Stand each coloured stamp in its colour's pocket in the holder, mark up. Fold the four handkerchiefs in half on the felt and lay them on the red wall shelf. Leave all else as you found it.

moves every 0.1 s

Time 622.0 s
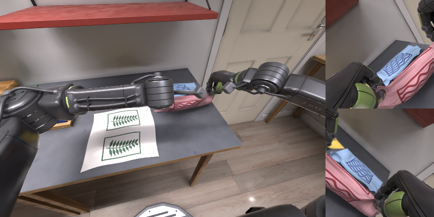C545 R551584357489596527463470588000t515543623i518558626m505554626r487548622l472550609e626554276 L503585348501596529498529404000t517454621i521442626m504446624r488448622l472447610e426552300 E488545

R502509488497500499500 L501509488
R502508488497500499500 L501509488498500501500
R501508488498500499500 L502509488497501500500
R501509488498500498500 L502509488497500500500e503500501
R501509488497500498500 L501508488497500500500e504500501
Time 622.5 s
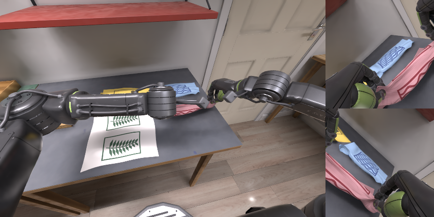C545 R553589351491597523463476590000t515543623i518558626m505554626r487548622l472550609e627554273 L504590342501597525498525403000t517454621i521442626m504446624r488448622l472447610e426554300 E488545

R502508488497500499500 L502508487497500500500
R502508487497500499500 L502508488497500500500
R502508487497500499500 L502508488497500500500
R502507487497500499500 L502508487497500500500
R502506487497500499500 L502507486497500500500
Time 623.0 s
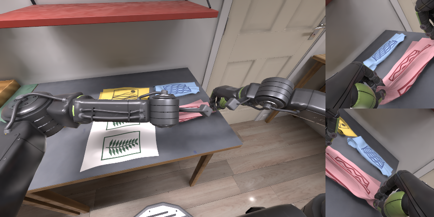C545 R554593345493598518463481591000t515543623i518557626m505554626r487548622l472550609e628554269 L505594336501598519498519402000t517454621i521442626m504446624r488448622l472447610e428556300 E488545

R502505486497500498500 L502506486497500500500
R501505486497500498500 L501505486497500500500
R501505486497500499500 L502505486497500500500
R502504486497500499500 L502504486497500500500
R502503485497499499500 L502504485496500500500
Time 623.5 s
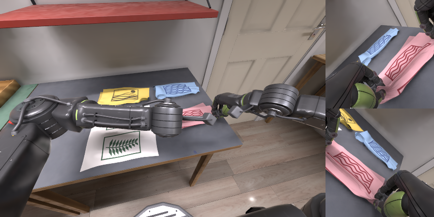C545 R556597337495599511462488592000t515543623i518558626m505554626r487548622l472550609e629553265 L507598327501599513498513401000t517454621i521442626m504446624r488448622l472447610e429558301 E488545

R503503485497500498500 L502503485496500500500
R502502486497500498500 L502502486497500500500
R501501487497500499500m500491495 L502501487497500500500e504497501
R501501490498500499500 L501501490e503497501
R501500493 L500500494498500500500e504501500
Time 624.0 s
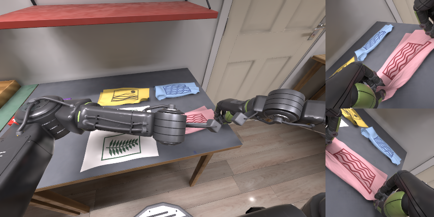C545 R557599330497600507462493592000t515543623i518558626m505554625r487548622l472550609e630551261 L508600321501600508498508400000t517454621i521442626m504446624r488448622l472447610e431559301 E488545

R500500496499500500500 L500500496
hold
hold
R499498500 L499499500
hold
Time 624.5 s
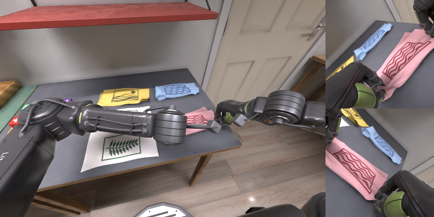C545 R557600330497600506462493592000t515543623i518557626m505554625r487548622l472550609e630551261 L508601320501600507498507400000t517454621i521442626m504446624r488448622l472447610e432560301 E488545

hold
R499499500 L499499500
hold
R499499500 L499499500
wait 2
Rt504526487 Lt502479490
Rt502516492i502488495m500497497r499506501l499506501 Lt501489495i499511496m500499500r500495500l500495500
Rt501495499i503503498m499509499r500513501l499515501 Lt499508501i500497499m500489501r500486500l500490500
Rt500480501i502512499m500513499r500517500l500523500 Lt498523503i500488500m500484502r500483500l501485500
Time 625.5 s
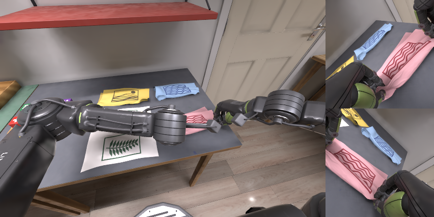C545 R557600330497600506462493592000t516543622i520558625m504556625r487554622l471556610e630551261 L508601321501600507498507400000t516455621i521441626m504444624r487443622l472442610e431560301 E488545

Rt499477502i501515500m500513500r500519500l501517499 Lt499526503i500486499m500483501r500489500l500488500
Rt499482502m500512501r500512499l502508499 Lt499519502i500489500m500491501r500491500l501492500
Rt500493501m500506501l501504499 Lt500507500l500493499
Rt500499500i500501500 Lt500501500
hold
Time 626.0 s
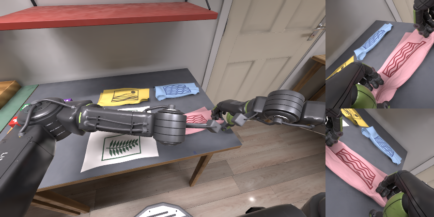C545 R557600330497600506462493592036t515521624i521572625m504572625r487572621l472574609e630551261 L508601321501600507498507400036t515479624i521428625m504428626r487428622l472426609e432560301 E488545

Ll500499500
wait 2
R499496500 L499497500
R499493500 L499494500
R499490500500500499500 L499490500500500501500e503490501
R499487500499500499500t500497500i500503500m500503500r500504500l500503500e499502503 L500487499499501501500t500503500i500497500m500497499r500497500l500497500e502483501
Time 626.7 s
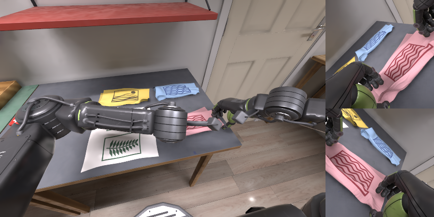C545 R557597330498600506462494592035t515522624i521572625m504572625r487572621l472575609e630552261 L508598321500600506498506400036t515479624i521428625m504428626r487427622l472426609e432559301 E488545

R499486501499500499500e501503502 L500485500e500482501
R498486502498500499500t500494500i500505500m500506500r500506500l500505500e499502502 L498486502498500500500t500506500i500494500m500494500r500494500l500494500e500484500
R498485504498500499500t500494500i500505500m500506500r500506500l500505500e499500504 L498485504t500506500i500495500m500494500r500494500l500495500e500487500
R497487504498500499500t500495500i500505500l500505500e499501504 L498487504498500500500t500506500i500495500m500494500r500494500l500494500e500492500
R498490504498500499500t500495500i500505500m500504500r500504500l500504500 L499490503498500500500t500504500i500496500m500496500
